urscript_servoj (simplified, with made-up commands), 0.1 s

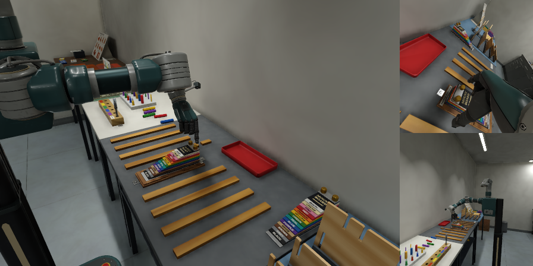R joints 93 12 -112 82 -97 104 -21, 545 -57 124, 0 -1 -100, -2 -100 1, 67, tips 16 -9 124, 15 102 125, 7 44 74, -10 40 66, -21 39 60. Torso joints 771. Base. Camera 119 -808 598, 47 74 -47, 85 -53 0
servoj([1.6236, 0.2146, -1.9570, 1.4262, -1.6918, 1.8225, -0.3607])
rq_move(76)
set_thumb([0.016, -0.009, 0.124])
set_index([0.015, 0.102, 0.125])
set_middle([0.007, 0.044, 0.074])
set_ring([-0.010, 0.040, 0.066])
set_little([-0.021, 0.039, 0.060])
set_torso([0.771])
set_base([0.000, 0.000, 0.0000])

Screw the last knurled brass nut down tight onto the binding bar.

rq_move(70)
set_thumb([0.015, -0.012, 0.123])
set_index([0.015, 0.105, 0.124])
